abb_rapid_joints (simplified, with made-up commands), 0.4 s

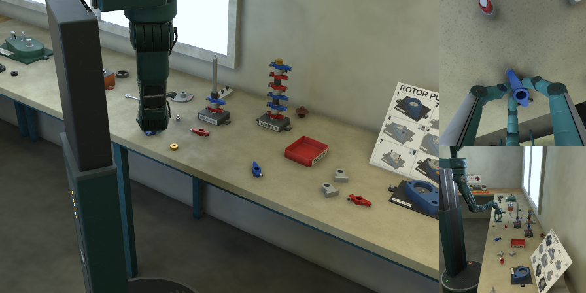R joints -77 16 82 -9 -59 -166, 199 445 17, 0 0 -100, -43 -90 0, 23, tips 0 -10 151, 24 14 152, -19 11 151. Torso joints 732. Base. Camera -292 -1254 1037, 35 77 -53, 91 -40 2
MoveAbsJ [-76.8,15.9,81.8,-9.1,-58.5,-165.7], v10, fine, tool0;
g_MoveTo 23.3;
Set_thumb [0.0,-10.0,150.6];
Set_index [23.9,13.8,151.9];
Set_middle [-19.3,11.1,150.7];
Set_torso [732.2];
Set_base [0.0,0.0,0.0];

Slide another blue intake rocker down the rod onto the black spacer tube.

MoveAbsJ [-76.7,16.2,88.6,-8.4,-65.4,-167.0], v100, fine, tool0;
g_MoveTo 8.2;
Set_thumb [0.0,-6.5,148.9];
Set_index [14.2,8.2,147.9];
Set_middle [-14.4,8.9,148.6];
